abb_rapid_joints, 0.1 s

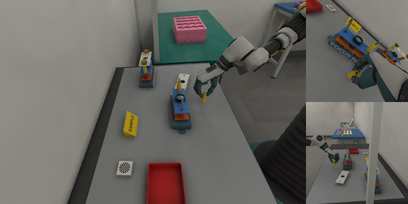R joints -5 28 94 2 -60 46, 410 -449 64, 0 0 -100, 80 -60 0, 13, tips 15 32 124, 24 60 125, 7 60 126, -10 42 57, -22 41 52. Torso joints 425. Base. Camera 898 -111 538, -39 -63 -67, -81 58 -7
MoveAbsJ [-5.0,27.6,93.7,1.6,-60.2,46.0], vmax, fine, tool0;
g_MoveTo 12.8;
Set_thumb [15.2,32.1,124.1];
Set_index [23.7,59.8,125.4];
Set_middle [6.8,59.9,125.8];
Set_ring [-10.4,42.3,56.8];
Set_little [-21.8,41.5,51.8];
Set_torso [424.9];
Set_base [0.0,0.0,0.0];

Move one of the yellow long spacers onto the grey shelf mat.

MoveAbsJ [-4.7,25.9,90.0,0.2,-56.8,45.7], vmax, fine, tool0;
g_MoveTo 0.0;
Set_thumb [15.7,40.1,122.1];
Set_index [23.0,56.1,124.3];
Set_middle [6.4,54.4,123.7];
Set_ring [-10.6,42.5,56.5];
Set_little [-21.1,40.6,52.6];
Set_base [-0.2,-0.1,0.0];
